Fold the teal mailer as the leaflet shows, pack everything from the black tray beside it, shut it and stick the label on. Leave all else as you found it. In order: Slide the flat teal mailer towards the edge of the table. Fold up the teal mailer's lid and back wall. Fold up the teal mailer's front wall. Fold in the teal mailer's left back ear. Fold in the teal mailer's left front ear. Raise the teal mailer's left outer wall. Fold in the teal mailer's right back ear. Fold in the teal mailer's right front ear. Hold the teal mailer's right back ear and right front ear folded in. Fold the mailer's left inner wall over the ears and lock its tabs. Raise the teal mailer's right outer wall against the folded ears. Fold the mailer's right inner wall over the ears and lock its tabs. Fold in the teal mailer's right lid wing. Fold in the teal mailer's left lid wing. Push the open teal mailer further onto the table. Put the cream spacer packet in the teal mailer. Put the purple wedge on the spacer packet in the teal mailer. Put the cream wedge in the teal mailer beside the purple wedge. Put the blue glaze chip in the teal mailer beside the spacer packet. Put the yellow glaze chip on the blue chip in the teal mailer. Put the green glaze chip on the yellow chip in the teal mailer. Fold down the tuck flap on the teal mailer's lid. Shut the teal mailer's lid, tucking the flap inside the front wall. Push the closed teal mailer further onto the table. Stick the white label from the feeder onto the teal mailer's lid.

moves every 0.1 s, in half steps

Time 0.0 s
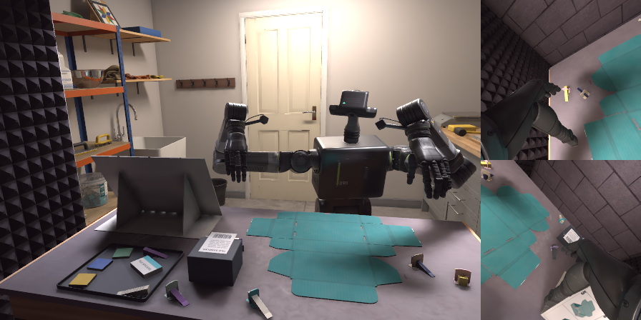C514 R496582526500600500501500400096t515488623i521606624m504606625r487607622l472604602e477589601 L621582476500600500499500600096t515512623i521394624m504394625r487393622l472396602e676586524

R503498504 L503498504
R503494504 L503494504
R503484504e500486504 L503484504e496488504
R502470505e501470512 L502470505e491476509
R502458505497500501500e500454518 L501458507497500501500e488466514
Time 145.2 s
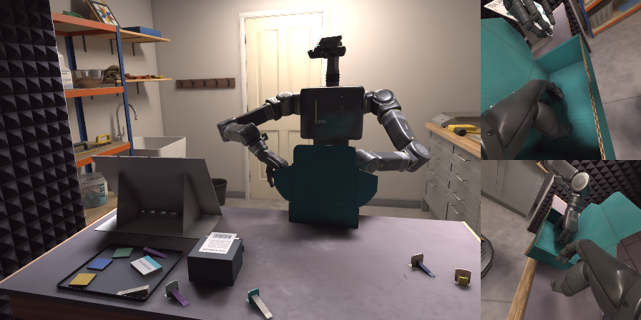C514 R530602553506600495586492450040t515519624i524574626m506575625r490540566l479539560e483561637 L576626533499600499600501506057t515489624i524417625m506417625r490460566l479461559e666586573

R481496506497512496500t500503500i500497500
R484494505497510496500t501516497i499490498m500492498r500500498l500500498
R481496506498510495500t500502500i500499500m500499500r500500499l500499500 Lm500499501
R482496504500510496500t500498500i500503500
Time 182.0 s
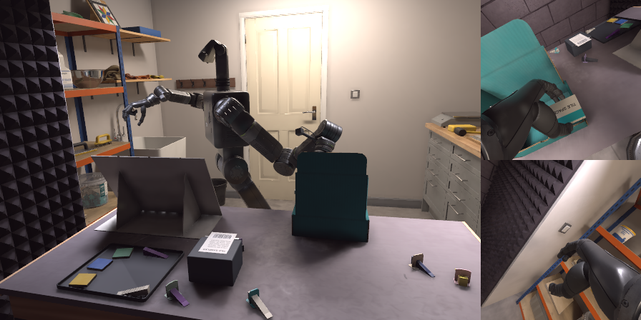C514 R352554695463591479422458455057t515510624i524583626m507583625r490540567l479539559e431536781 L552599529474596507528500596050t515489624i524424625m506423625r490457556l478458551e544594604

L538524407e522484430
L517516430
L505508467
L499502493499498497500
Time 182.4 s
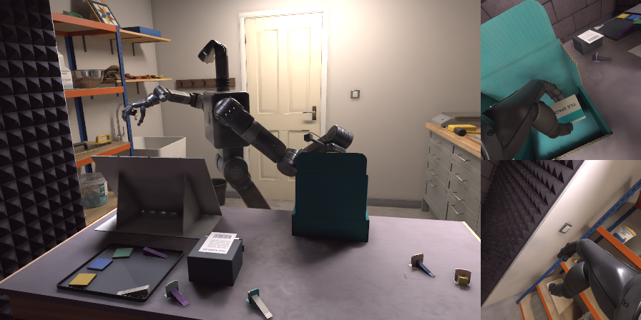C514 R352554695463591479421458455057t515510624i524583626m507583625r490540567l479539559e431537780 L558602516474596508527500596050t515489624i524424625m506423625r490457556l478458551e547592594

hold
hold
L496538498
L499578497
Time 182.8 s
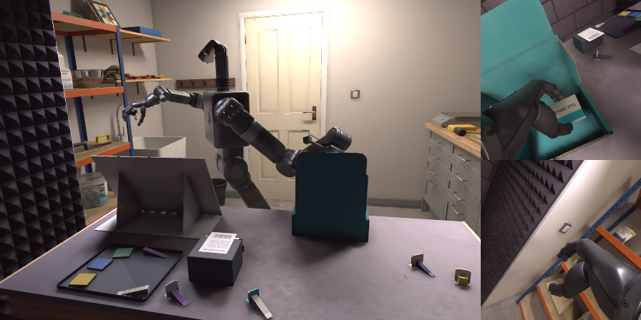C514 R352554695463591479421458455057t515510624i524583626m507583625r490540567l479539559e431537781 L558607516475597507527500596050t515489624i524424625m506423625r490457556l478458551e546593595

L498598499
L498590499
L498568499
L498548499
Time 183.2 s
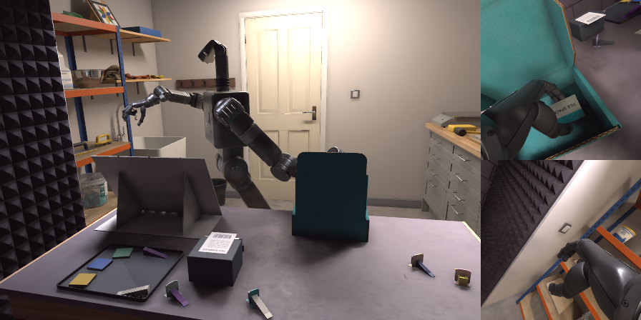C514 R352554695463591479421458455057t515510624i524583626m507583625r490540567l479539559e431537781 L558623516475597507527500596050t515489624i524424625m506423625r490457556l478458551e541598597

L498526499
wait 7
Lt500494500i500503500m500503500
Lt501500500i500501500m500501500
Lt500501500i500499500m500499500
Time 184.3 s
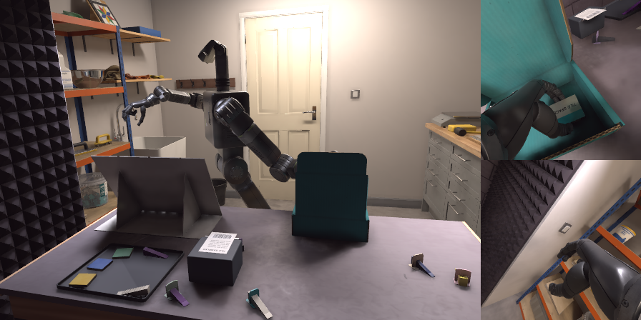C514 R352554695463591479421458455057t515510624i524583626m507583625r490540567l479539559e431537781 L558625516475597507527500596051t515489625i524424626m507423625r490457556l478458551e540599598

Lt500501500i500498500m500498500
Lt500501500i500497500m500497500
Lt500502500i500497500m500497500
Lt500506500i500490500m500490500r500502503l500501501
Lt500505500m500492500r500503504l501503503
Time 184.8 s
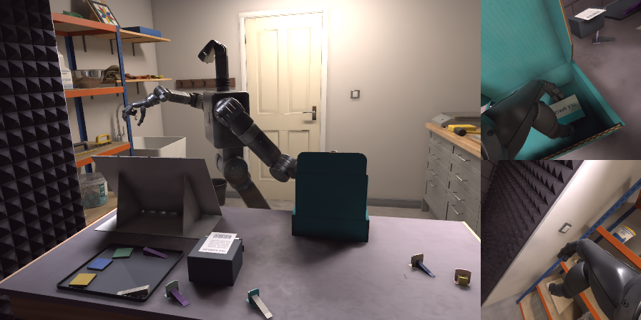C514 R352554695463591479421458455057t515510624i524583626m507583625r490540567l479539559e431537781 L558625516475597507527500596064t515494625i524416626m507416625r490458557l478459552e540599598

Lt500501500i500494500r500502506l501502505
Ll500501503
Ll500500502
Lr500500502l500500502
L499488497r500500502
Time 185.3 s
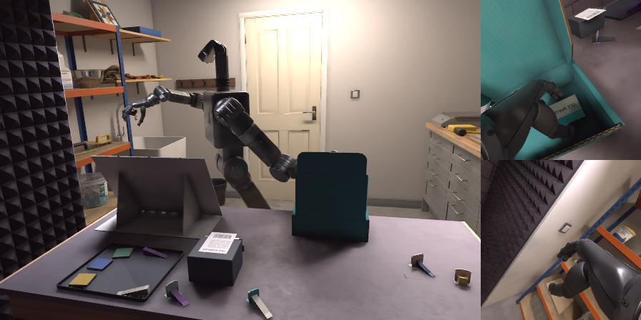C514 R352554695463591479421458455057t515510624i524583626m507583625r490540567l479539559e431537781 L558625516475597507527500596067t515494625i524412626m507413625r490460563l478461556e540599598

L499470497r500500502e506494492
L498448499r500500502l501500502
L496428498r500500502
L498414499
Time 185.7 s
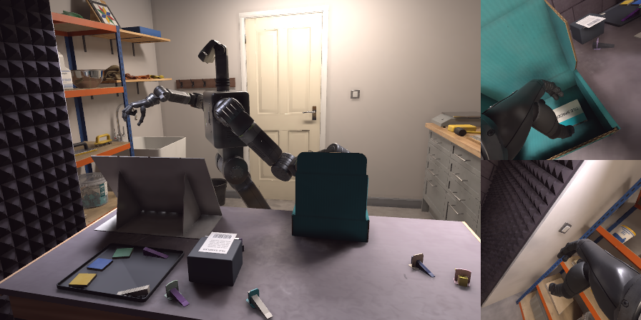C514 R352554695463591479421458455057t515510624i524583626m507583625r490540567l479539559e431537781 L558616516475597507527500596067t515494625i524412626m507412625r490460565l479461559e542597597

L498406499l500500501
L498424499
L498458499
L498488499
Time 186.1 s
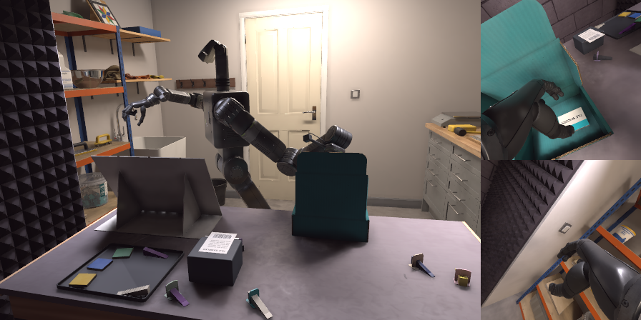C514 R352554695463591479421458455057t515510624i524583626m507583625r490540567l479539559e431536781 L558602516475597507527500596067t515494625i524412626m507412625r490460566l479461560e547592595

hold
hold
L494454499496498503500t500495500i500504500m500506500e506492492
L488408501494494504500t500490500i500510500m500511500e516480486
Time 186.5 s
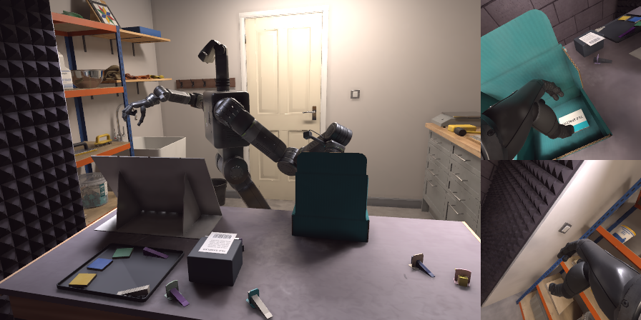C514 R352554695463591479421458455057t515510624i524583626m507583625r490540567l479539559e431537781 L558597516474596505526502597062t516492625i524414626m507415625r490460566l479461560e547591594

L485382504489490504500t499489500i500510500m500512500
L481384506488488505500t499491500i500509500m500505500
L477382506487488507500t500497500m500504500
L470384505486488506500t500497500
